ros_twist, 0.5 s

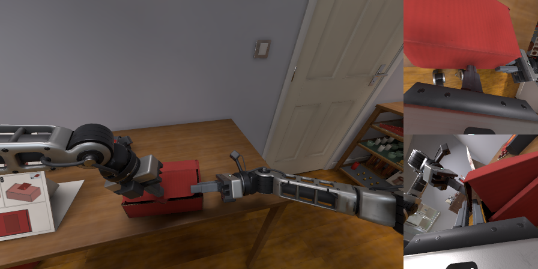R 393 -69 124, 12 99 1, 76 -9 -64, 10. L 394 29 141, 12 -39 -91, -19 -91 36, 0. Base. Head -14 34. Camera 125 -22 494, 80 -20 -56, -25 -97 0

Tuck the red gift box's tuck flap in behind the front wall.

right_twist: {linear: {x: -0.006, y: -0.044, z: 0.002}, angular: {x: 0.00, y: 0.00, z: 0.00}}
right_gripper: {position: 0.010}
left_twist: {linear: {x: 0.000, y: 0.000, z: 0.000}, angular: {x: 0.00, y: 0.00, z: 0.00}}
left_gripper: {position: 0.000}
cmd_vel: {linear: {x: 0.000, y: 0.000}, angular: {z: 0.000}}
head: {pan: 0.00, tilt: 0.00}
